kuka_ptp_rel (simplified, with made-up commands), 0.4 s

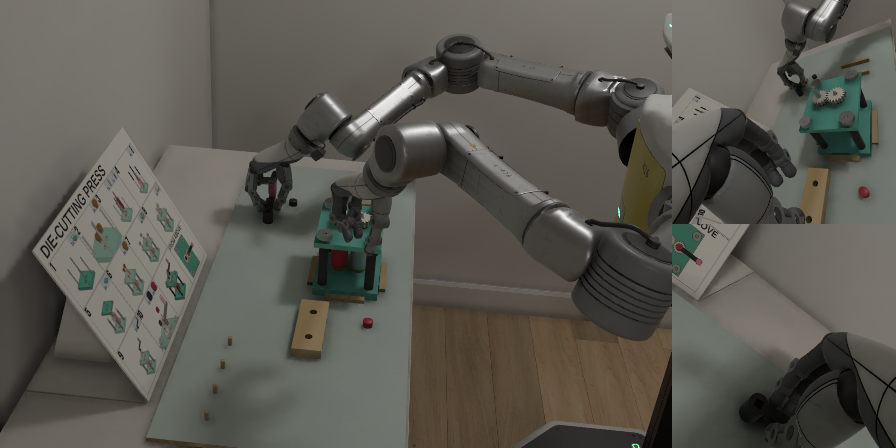R joints 81 48 -86 86 57 -56 69, 807 -179 36, 0 0 -100, 100 1 0, 14, tips 16 35 134, 26 66 135, 7 64 136, -11 43 71. L joints 89 83 -69 119 106 -56 7, 597 237 230, 0 -1 -100, -63 78 0, 30, tips 15 -28 134, 26 -73 135, 7 -74 135, -11 -44 71. Torso joints 586. Base. Camera 562 1414 958, 6 -86 -51, -99 -10 5

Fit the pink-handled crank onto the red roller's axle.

R: PTP_REL {A1 0.76, A2 0.41, A3 0.48, A4 0.35, A5 0.95, A6 -0.76, A7 -0.61}
R: GRIP(10.2)
R: SET_thumb({thumb_x -0.7, thumb_y 0.0, thumb_z 0.3})
R: SET_index({index_x 0.1, index_y -3.2, index_z 0.3})
R: SET_middle({middle_x 0.1, middle_y -1.0, middle_z -0.3})
